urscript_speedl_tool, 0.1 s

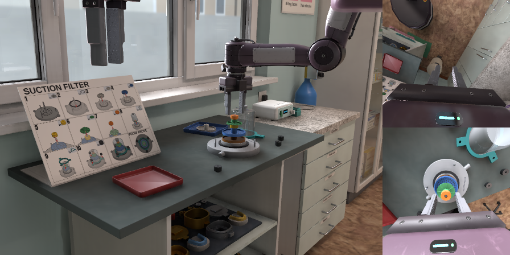R 158 288 1363, 0 100 0, 89 0 46, 46. L -114 40 542, 0 100 0, -37 0 -93, 30. Base. Camera 438, 0 25 97, 100 -1 0

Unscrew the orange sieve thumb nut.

speedl(in_tool([0.004, 0.000, 0.039, 0.00, 0.00, 0.00]), a=5) # right
rq_move(149) # right
speedl(in_tool([0.000, 0.000, 0.000, 0.00, 0.00, 0.00]), a=5) # left
rq_move(185) # left
set_base([0.000, 0.000, 0.00])
